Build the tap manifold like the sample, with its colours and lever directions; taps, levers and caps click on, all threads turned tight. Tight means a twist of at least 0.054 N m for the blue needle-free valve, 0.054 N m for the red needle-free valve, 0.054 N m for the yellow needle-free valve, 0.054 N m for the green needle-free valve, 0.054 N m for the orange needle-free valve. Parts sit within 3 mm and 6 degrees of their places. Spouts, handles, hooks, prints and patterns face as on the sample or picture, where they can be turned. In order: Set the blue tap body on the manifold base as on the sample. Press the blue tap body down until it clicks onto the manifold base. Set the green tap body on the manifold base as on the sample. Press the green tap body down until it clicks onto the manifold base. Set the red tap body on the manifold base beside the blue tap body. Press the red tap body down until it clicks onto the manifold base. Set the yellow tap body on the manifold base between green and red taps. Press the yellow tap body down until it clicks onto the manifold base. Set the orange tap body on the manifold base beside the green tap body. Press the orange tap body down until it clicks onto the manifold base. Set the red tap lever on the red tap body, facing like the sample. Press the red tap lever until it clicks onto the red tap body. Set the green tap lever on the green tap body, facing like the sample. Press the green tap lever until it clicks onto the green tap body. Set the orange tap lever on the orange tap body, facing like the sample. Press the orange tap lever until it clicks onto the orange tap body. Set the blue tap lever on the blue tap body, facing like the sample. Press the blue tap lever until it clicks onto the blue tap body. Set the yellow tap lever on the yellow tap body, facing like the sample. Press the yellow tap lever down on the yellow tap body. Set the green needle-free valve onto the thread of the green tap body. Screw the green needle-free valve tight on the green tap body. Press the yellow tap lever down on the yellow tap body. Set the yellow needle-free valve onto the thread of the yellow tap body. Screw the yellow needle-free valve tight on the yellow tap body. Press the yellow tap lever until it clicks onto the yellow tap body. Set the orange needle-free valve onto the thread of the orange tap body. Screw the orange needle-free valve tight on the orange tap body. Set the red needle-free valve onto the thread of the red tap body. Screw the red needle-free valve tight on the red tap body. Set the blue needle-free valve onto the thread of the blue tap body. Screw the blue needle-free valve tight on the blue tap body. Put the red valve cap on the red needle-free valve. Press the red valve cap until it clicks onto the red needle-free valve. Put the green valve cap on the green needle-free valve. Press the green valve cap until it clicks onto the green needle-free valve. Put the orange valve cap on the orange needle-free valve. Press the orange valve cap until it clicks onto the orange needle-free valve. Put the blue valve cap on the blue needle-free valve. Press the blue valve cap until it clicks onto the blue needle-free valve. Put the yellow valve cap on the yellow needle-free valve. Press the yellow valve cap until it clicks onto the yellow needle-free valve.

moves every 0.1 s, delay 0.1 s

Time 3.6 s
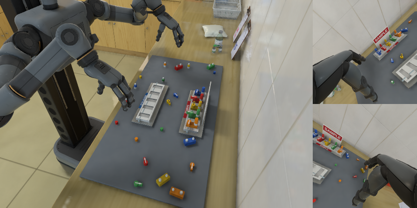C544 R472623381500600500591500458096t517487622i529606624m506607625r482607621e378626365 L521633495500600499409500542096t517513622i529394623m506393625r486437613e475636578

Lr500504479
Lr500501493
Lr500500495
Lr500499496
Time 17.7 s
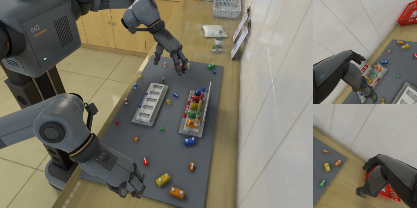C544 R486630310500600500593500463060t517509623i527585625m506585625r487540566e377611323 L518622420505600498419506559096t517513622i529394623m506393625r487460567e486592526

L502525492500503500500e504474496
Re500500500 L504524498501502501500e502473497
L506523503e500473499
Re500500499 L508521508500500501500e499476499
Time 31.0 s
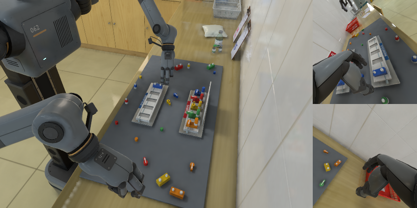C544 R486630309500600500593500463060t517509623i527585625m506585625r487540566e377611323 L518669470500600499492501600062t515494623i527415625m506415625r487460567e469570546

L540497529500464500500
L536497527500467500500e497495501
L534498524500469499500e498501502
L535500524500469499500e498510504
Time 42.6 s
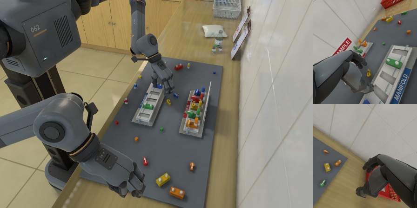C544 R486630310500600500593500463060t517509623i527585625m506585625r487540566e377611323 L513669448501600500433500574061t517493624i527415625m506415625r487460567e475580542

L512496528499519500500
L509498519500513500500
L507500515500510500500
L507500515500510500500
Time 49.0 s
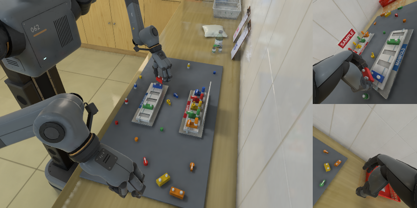C544 R486630310500600500593500463060t517509623i527585625m506585625r487540566e377611323 L512671469500600500430500571043t517485624i526425624m506425624r486457556e461571552

L484505470500471500500e518531492
L482507467500467500500e526538483
L487505474500475499500
L493504485500486499500
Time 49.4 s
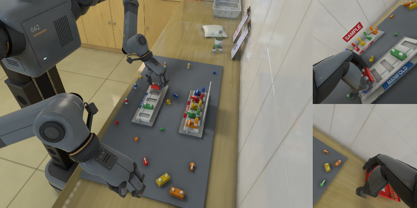C544 R486630310500600500593500463060t517509623i527585625m506585625r487540566e377611323 L506673457500600499407501538043t517485624i526425624m506425624r486457556e468583549

L496503494500494500500
hold
hold
hold
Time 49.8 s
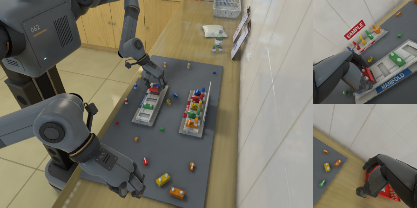C544 R486630310500600500593500463060t517509623i527585625m506585625r487540566e377611323 L505674455501600499404501529043t517485624i526425624m506425624r486457556e472588545

L500502499501500500500
L500504499
L500506500502500499500
L501507501502501499500
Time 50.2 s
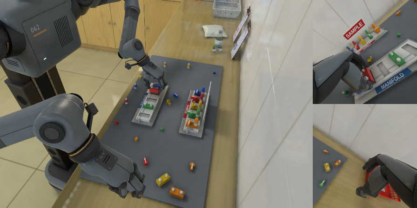C544 R486630310500600500593500463060t517509623i527585625m506585625r487540566e377611323 L505675454501600500404501529043t517485624i526425624m506425624r486457556e472589545

L501507500
L500507500
L499506500
L500505500
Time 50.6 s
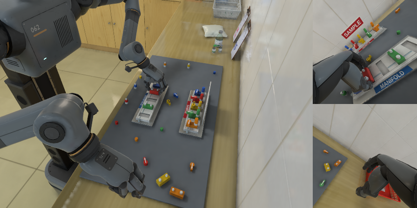C544 R486630310500600500593500463060t517509623i527585625m506585625r487540566e377611323 L505678454501600501405501530043t517485624i526425624m506425624r486457556e473591544

L500504500
L500503500t502489499m500507498
hold
hold
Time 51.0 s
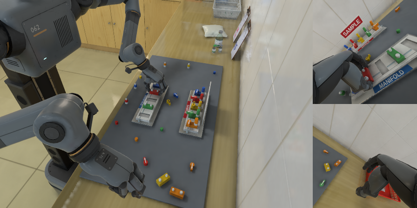C544 R486630310500600500593500463060t517509623i527585625m506585625r487540566e377611323 L505680454502600501405501530043t517485624i526425624m506426624r486457556e473593544

Lt501491499i500504500m500504499
Lt500497500i500501500m500501500
Lt500501500i500499500m500499500
Lt500501500i500499500m500499500
Lt500502500i500498500m500498500
Lt500502500i500498500m500498500
Lt500503500i500497500m500497500
Lt500501500i500496500m500496500r500501503
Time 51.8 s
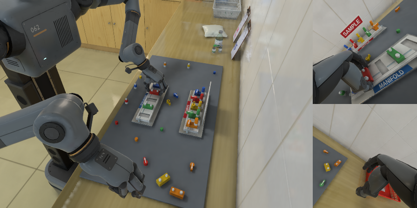C544 R486630310500600500593500463060t517509623i527585625m506585625r487540566e377611323 L505680454501600501405501530048t517488624i526423625m506423624r486457556e473593544

Lr500501505
Lt500499500m500498500r500501505
Lt500501500i500498500m500497500r500501506
L500495500i500498500r500501505
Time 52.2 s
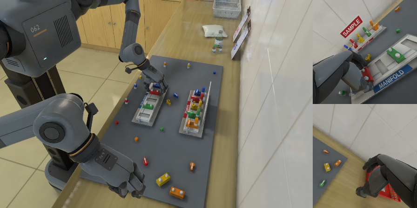C544 R486630310500600500593500463060t517509623i527585625m506585625r487540566e377611323 L505680454501600501405501530053t517489624i527419625m506419624r487458561e473593544

L500490500r500501504
L501486500
L502486500r500500501
L507490498r500500501
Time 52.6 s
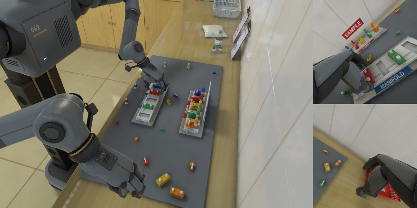C544 R486630310500600500593500463060t517509623i527585625m506585625r487540566e377611323 L505676454502600501405501530056t517490624i527417625m506417624r487460566e472591544

L514495496
L517498495499500500500
L516501495
L511505497499500500500
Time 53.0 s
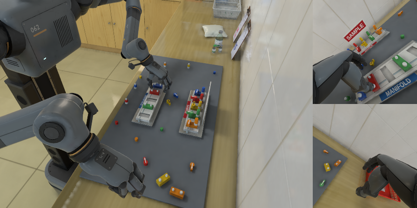C544 R486630310500600500593500463060t517509623i527585625m506585625r487540566e377611323 L510673453501600501405501530056t517490624i527417625m506417624r487460567e473589544

L506508498e504502496
L502510501
L500509501
L499510502
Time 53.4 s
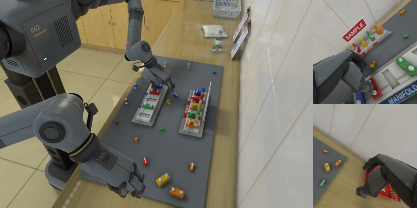C544 R486630310500600500593500463060t517509623i527585625m506585625r487540566e377611323 L513676452501600500405501530056t517490624i527417625m506417624r487460567e475591542

L499512504500500501500t500499500
L499514505t500498500
L499516505
hold
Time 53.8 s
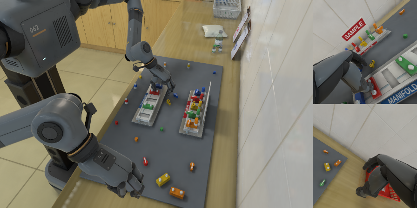C544 R485630309500600500593500463060t517509623i527585625m506585625r487540566e377611323 L513677452500600499405500531056t517490623i527417625m506417624r487460567e475591542

hold
hold
L500512504t500496501i500503500m500503500
L500507503t500491501i499509500m500509500
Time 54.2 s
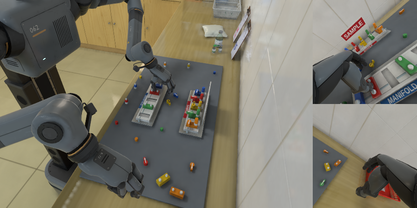C544 R485630309500600500593500463060t517509623i527585625m506585625r487540566e377611323 L513677452499600499405499531055t517489623i527417625m506417624r487460567e475591542

L501498501t500488501i499512500m500512500
L504487501t500496500i500504500m500504500
L512477506t500495500i500501500m500500499r500500499
L521472513t500492499i500502500m500502500r500500497
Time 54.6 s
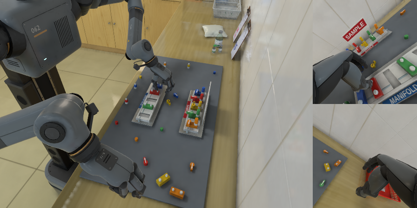C544 R486630310500600500593500463060t517509623i527585625m506585625r487540566e377611323 L514674453500600500405500530039t517482624i526426625m506426624r487460567e474590542

L528472518t500492499i500504500m500504500
L533474523t500499500i500502500m500500501r500500501
L537477525t500502500i500501500m500499500
L539479526t500498500i500503500m500501500r500500501
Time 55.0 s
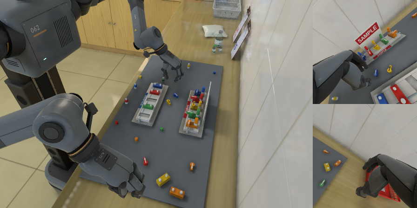C544 R486630310500600500593500463060t517509623i527585625m506585625r487540566e377611323 L527662461500600500405500531031t517476623i526429625m506428624r487460565e470580546

L539480526t500499500i500501500r500500501
L539481526500501500500i500502500m500501500
L539484527t500495499i500503499m500503499r500500499
L540486527t500501500i500499500m500501500r500500501e502492497
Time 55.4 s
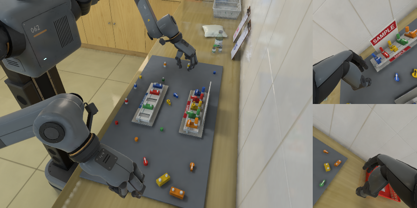C544 R486630310500600500593500463060t517509623i527585625m506585625r487540566e377611323 L544654473500600500405500532029t517476623i526431625m506429624r487460567e468574548

L539489527r500500501
L536491524m500500501r500500501
L525495518
L515496511
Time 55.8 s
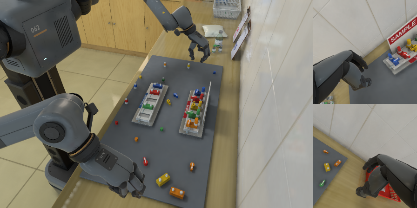C544 R486630310500600500593500463060t517509623i527585625m506585625r487540566e377611323 L560649484500600500405500532029t517476623i526430625m506430625r487460567e469572546

L506498505
L502500501
hold
hold
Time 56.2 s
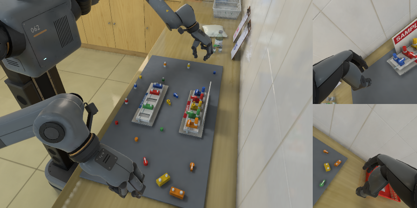C544 R486630310500600500593500463060t517509623i527585625m506585625r487540566e377611323 L562649485500600500405500532029t517476623i526430625m506430625r487460567e470572546

hold
R501500502
R505499506500499499500
R510499511500498499500e505496499
R514499517499497499500e507491497
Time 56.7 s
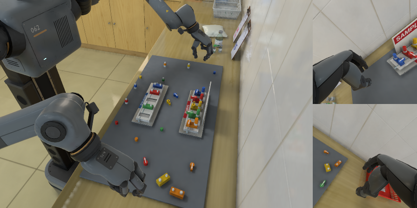C544 R487630311500600500593500463060t517509623i527585625m506585625r487540566e378611323 L562649485500600500405500532029t517476623i526430625m506430625r487460567e470572546

R518498523498496498500e510490497
R521499528499496498500e513490497
R523499532499495497500e515487497
R523500536499494497500e515483496
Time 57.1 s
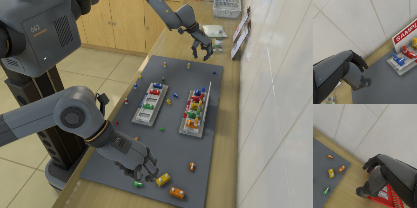C544 R494629320502600498595497468060t517509623i527585625m506585625r487540566e382607322 L562649485500600500405500532029t517476623i526430625m506430625r487460567e470572546

R521501539499494498500e516483497
R518503540499494498500e515480497
R516505540499494498500e516478498
R512508537499495498500e514475498
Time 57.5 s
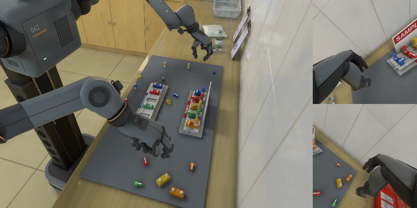C544 R504630337506600496597493477060t517509623i527585625m506585625r487540566e390599321 L562649485500600500405500532029t517476623i526430625m506430625r487460567e470572546

R508510534499495499500e514474499
R504511530500496500500e513474500
R500512525500497500500e510472500 L500499500
R496514520500497501500e507472500
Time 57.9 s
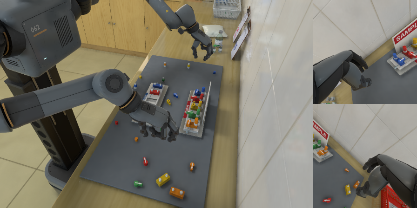C544 R508634352507600495598492484060t517509623i527585625m506585625r487540566e396589320 L562649485500600500405500532029t517476623i526430625m506430625r487460567e470572546

R493515515501498502500e505473501 Le500500500
R491514509e503474502
R489514505502501502500e501477502
R488512501502501503500e499477502
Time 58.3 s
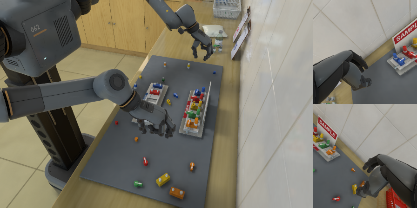C544 R505640359506600495599493487060t517509623i527585625m506585625r487540566e398577321 L562649485500600500405500532029t517476623i526430625m506430625r487460567e470572546

R487511499502502503500e499478503
R487510497502502502500e498481503
R488508496502502502500e496483502
R490506496502502502500e497486502
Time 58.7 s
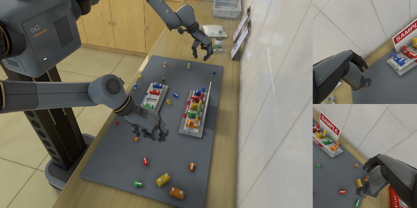C544 R500645358502600498599497484060t517509623i527585625m506585625r487540566e398568322 L563649485500600500405500532029t517476623i526430625m506430625r487460567e470572546

R492505496501502501500e498490502
R494503496501502501500e498493501
R495502497e499495501
hold
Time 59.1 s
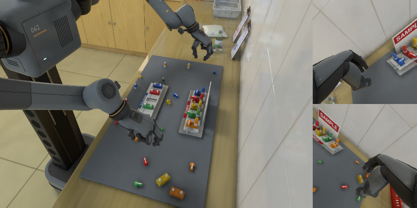C544 R496647357500600500598499481060t517509623i527585625m506585625r487540566e397563323 L563649485500600500405500532029t517476623i526430625m506430625r487460567e470572546

hold
hold
R502502498500496500500
R504506496500490500500
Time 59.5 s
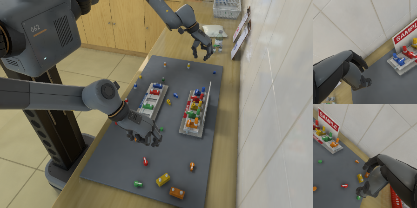C544 R496648356500600500598500482060t517509623i527585625m506585625r487540566e397562323 L562649485500600500405500532029t517476623i526430625m506430625r487460567e470572546

R507513492500480500500
R510518488500472500500
R511516489500475499500
R509511492500482498500e518489509
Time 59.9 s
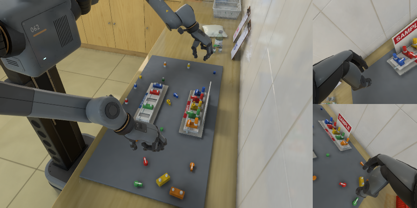C544 R499654352499600500599501513060t517509623i527585625m506585625r487540566e399562323 L562649485500600500405500532029t517476623i526430625m506430625r487460567e470572546

R506509494500486499500e519487511
R506508493499487499500e518492510
R506509492499487499500e512506503
R509515490499485500500e505528494
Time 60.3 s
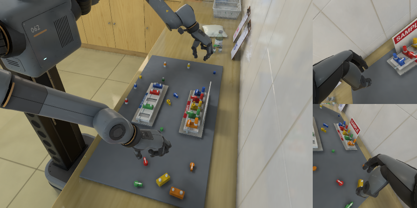C544 R502658350500600500594500535060t517509623i527585625m506585625r487540566e407558328 L562649486500600500405500532029t517476623i526430625m506430625r487460567e470572546

R511524485499482501500e507548491
R513531482499482501500e510551496
R514534483500488500500e514546502
R513530486500494499500e514535506
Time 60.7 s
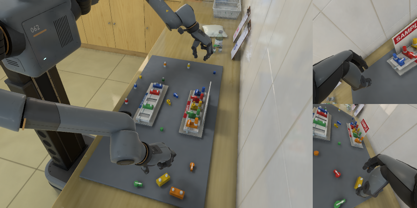C544 R507669344499600500582501557060t517509623i527585625m506585625r487540566e410575325 L562649485500600500405500532029t517476623i526430625m506430625r487460567e470572546

R509521490e511521506
R505511494
R502504497
hold
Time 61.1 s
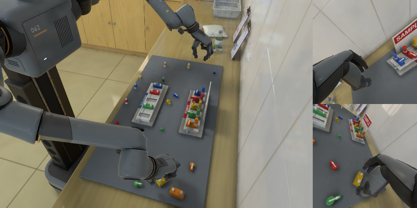C544 R511677340500600501581500559060t517509623i527585625m506585625r487540566e415586328 L563649485500600500405500532029t517476623i526430625m506430625r487460567e470572546

hold
hold
R501502502
R502504504
R503508505500499501500
